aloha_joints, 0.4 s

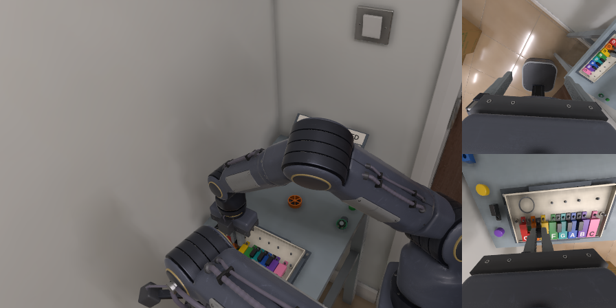R joints -28 53 -59 96 33 47 80, 487 -293 52, 1 0 -100, -89 45 -1, 9. L joints -30 29 3 86 -19 77 38, 444 39 264, 0 0 -100, 0 -100 0, 110. Torso joints 501. Base. Camera 324 285 901, 18 -71 -68, -98 -13 -12
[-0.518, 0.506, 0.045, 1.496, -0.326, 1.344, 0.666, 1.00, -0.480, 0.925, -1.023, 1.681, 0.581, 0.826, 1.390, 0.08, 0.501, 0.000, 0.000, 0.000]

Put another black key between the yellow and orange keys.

[-0.518, 0.507, 0.045, 1.494, -0.326, 1.344, 0.666, 1.00, -0.460, 0.944, -1.003, 1.679, 0.591, 0.807, 1.379, 0.00, 0.501, 0.000, 0.000, 0.000]
